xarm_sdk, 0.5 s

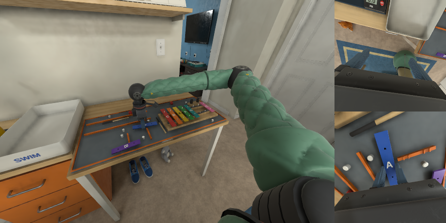R 663 -106 790, 0 0 -100, -99 11 0, 27. L 591 485 1070, 0 0 -100, 0 -100 0, 110. Base. Head -24 34. Camera 141 -33 1228, 76 -34 -56, -40 -92 1
right.set_servo_cartesian([663.2, -106.3, 789.8, 179.9, -0.1, -96.3])
right.set_gripper_position(207)
left.set_servo_cartesian([590.8, 485.0, 1070.2, 180.0, 0.2, 0.0])
left.set_gripper_position(850)
base.move(0.0, 0.0, 0.0)
head.move(-23.7, 33.8)

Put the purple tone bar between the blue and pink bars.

right.set_servo_cartesian([659.2, -160.2, 847.9, 180.0, -0.2, -81.9])
right.set_gripper_position(0)
left.set_servo_cartesian([590.2, 485.4, 1070.4, 180.0, 0.1, 0.0])
base.move(0.0, -0.1, 0.0)
